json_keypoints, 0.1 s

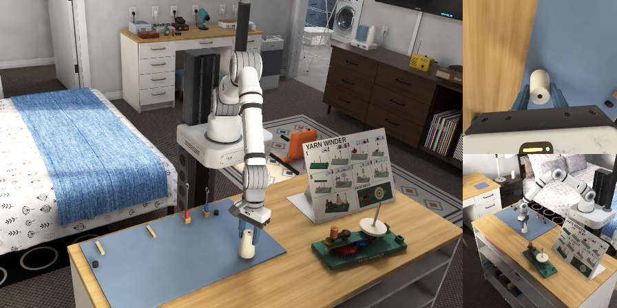R 606 -256 942, 0 0 -100, -94 -33 0, 41. Base. Camera 1436 -959 1811, -71 52 -47, 56 83 8
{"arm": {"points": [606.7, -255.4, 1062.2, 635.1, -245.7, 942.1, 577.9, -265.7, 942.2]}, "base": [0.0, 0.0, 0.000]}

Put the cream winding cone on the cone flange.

{"arm": {"points": [608.1, -251.1, 1086.9, 632.1, -242.9, 966.8, 583.8, -259.9, 966.9]}, "base": [-0.1, 0.0, 0.000]}
